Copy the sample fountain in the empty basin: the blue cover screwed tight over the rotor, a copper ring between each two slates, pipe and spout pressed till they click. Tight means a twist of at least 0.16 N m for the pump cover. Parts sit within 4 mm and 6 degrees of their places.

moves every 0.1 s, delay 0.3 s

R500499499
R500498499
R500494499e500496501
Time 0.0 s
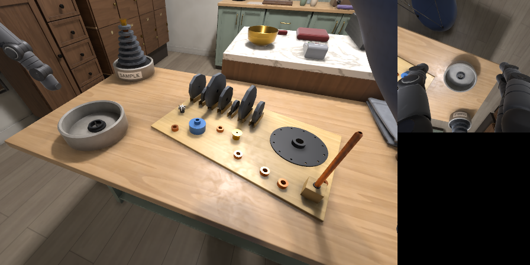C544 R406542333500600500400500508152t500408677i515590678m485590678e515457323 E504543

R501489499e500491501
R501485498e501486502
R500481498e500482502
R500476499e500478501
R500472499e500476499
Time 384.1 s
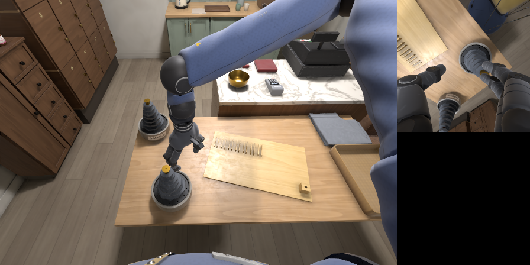C551 R493654348499600500425499434080t500448677i515550678m485551678e586524369 E500550

R535502505e539502486
R526501504e528503489
R516501502e519501492
R507500501e511501496
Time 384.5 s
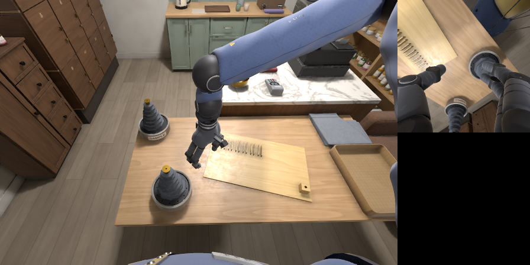C551 R508655351499600500425499434080t500448677i515551678m485551678e605524363 E500550

R502499499e505503498
hold
hold
R499499499
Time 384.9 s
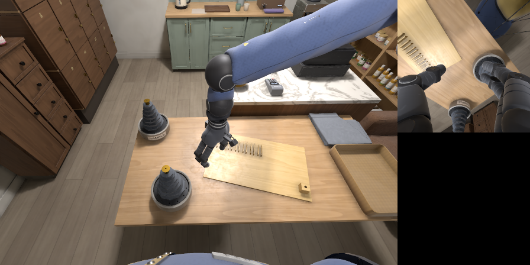C551 R513655351500600500425500434080t500448677i515551678m485551678e610524361 E500550

hold
hold
hold
hold
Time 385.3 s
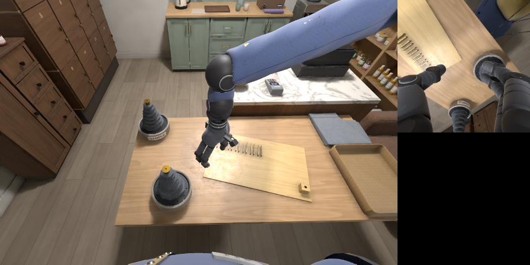C551 R513655351500600500425500434080t500448677i515551678m485551678e610524361 E500550

hold
hold
hold
hold
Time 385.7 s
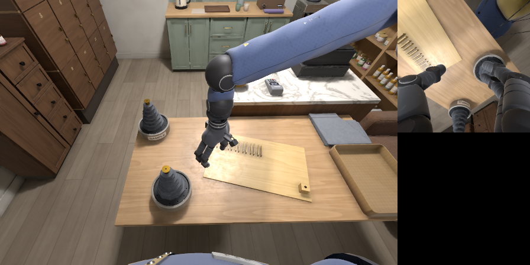C551 R513655351500600500425500434080t500448677i515551678m485551678e610524361 E500550

hold
hold
hold
hold
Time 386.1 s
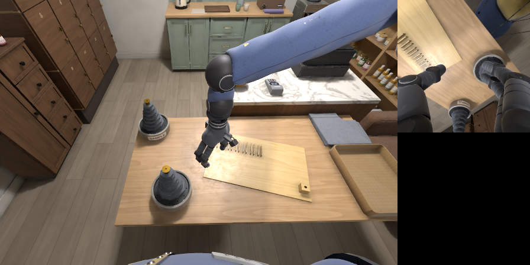C551 R513655351500600500425500434080t500448677i515551678m485551678e610524361 E500550

done
